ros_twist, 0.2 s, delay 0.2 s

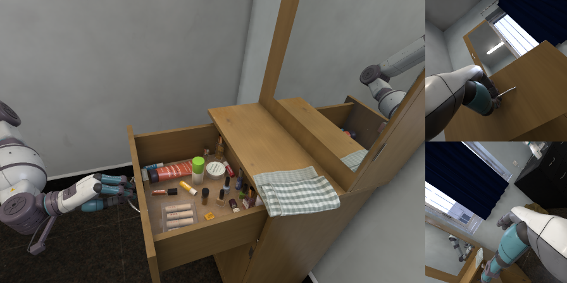R 772 -78 409, 9 99 -11, 99 -10 -9, 119, tips 21 -14 152, 30 130 154, 6 130 155. L 574 436 75, 63 64 -45, -32 -32 -89, 0, tips 22 -54 151, 31 -64 153, 8 -61 153. Camera 920 136 630, -28 72 -63, 91 42 8

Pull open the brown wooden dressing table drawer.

right_twist: {linear: {x: 0.000, y: 0.000, z: 0.000}, angular: {x: 0.00, y: 0.00, z: 0.00}}
right_gripper: {position: 0.119}
right_thumb: {thumb_x: 0.000, thumb_y: 0.000, thumb_z: 0.000}
right_index: {index_x: 0.000, index_y: 0.000, index_z: 0.000}
right_middle: {middle_x: 0.000, middle_y: 0.000, middle_z: 0.000}
left_twist: {linear: {x: -0.031, y: -0.029, z: 0.000}, angular: {x: 0.00, y: 0.00, z: 0.00}}
left_gripper: {position: 0.000}
left_thumb: {thumb_x: 0.005, thumb_y: 0.006, thumb_z: 0.000}
left_index: {index_x: 0.002, index_y: -0.012, index_z: 0.001}
left_middle: {middle_x: 0.001, middle_y: -0.007, middle_z: 0.000}
